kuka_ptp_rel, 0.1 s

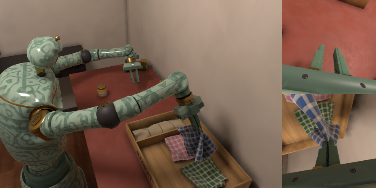R joints 135 37 -119 54 -126 102 -120, 691 -466 227, 29 -43 -86, 95 21 22, 2. L joints 92 36 -69 63 151 -94 141, 640 148 85, -4 -78 -62, -100 1 6, 22. Torso joints 201. Base. Camera 239 -1020 906, 28 75 -60, 93 -35 -1

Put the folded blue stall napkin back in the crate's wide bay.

R: PTP_REL {A1 -0.57, A2 0.39, A3 0.86, A4 -0.47, A5 0.66, A6 -1.83, A7 -1.57}
R: GRIP(3.2)
L: PTP_REL {A1 0.00, A2 0.03, A3 0.00, A4 0.08, A5 -0.02, A6 0.03, A7 0.03}
